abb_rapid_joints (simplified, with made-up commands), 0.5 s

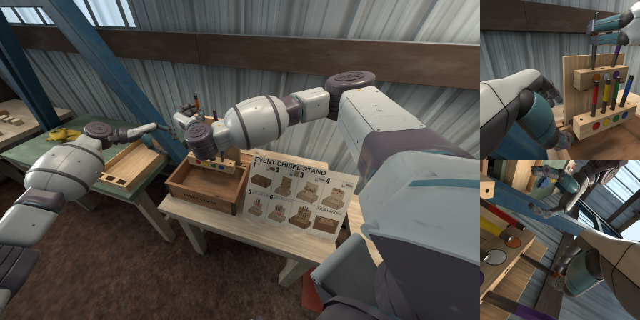R joints 99 50 -104 124 -12 -82 10, 738 -222 426, 72 -70 2, 70 72 -2, 8, tips 22 44 153, 30 72 154, 6 72 154. L joints 73 19 -56 59 114 -60 -34, 810 -77 259, -30 -56 -77, -53 77 -36, 69, tips 21 -13 153, 30 -102 154, 6 -103 154. Torso joints 551. Base. Head -32 44. Camera 122 -44 735, 61 -38 -69, -53 -85 0
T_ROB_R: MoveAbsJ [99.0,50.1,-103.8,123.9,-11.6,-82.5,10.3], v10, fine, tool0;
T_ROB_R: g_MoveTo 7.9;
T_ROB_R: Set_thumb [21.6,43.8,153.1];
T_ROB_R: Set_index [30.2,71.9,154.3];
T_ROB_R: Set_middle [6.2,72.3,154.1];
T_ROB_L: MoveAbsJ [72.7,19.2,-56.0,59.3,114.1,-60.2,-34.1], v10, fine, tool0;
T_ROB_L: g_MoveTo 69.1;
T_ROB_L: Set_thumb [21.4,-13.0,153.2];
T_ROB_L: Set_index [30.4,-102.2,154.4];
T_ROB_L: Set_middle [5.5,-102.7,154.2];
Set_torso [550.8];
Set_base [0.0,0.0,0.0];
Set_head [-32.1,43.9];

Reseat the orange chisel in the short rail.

T_ROB_R: MoveAbsJ [97.4,49.6,-104.7,122.7,-12.9,-82.3,11.0], v50, fine, tool0;
T_ROB_R: g_MoveTo 0.0;
T_ROB_R: Set_thumb [21.6,51.7,151.1];
T_ROB_R: Set_index [29.2,67.9,153.2];
T_ROB_R: Set_middle [5.7,70.5,154.0];
T_ROB_L: MoveAbsJ [72.5,19.2,-56.0,59.2,114.2,-60.2,-34.2], v10, fine, tool0;
T_ROB_L: g_MoveTo 69.2;
T_ROB_L: Set_thumb [21.2,-12.7,153.2];
T_ROB_L: Set_index [30.3,-102.3,154.4];
T_ROB_L: Set_middle [5.6,-103.3,154.3];
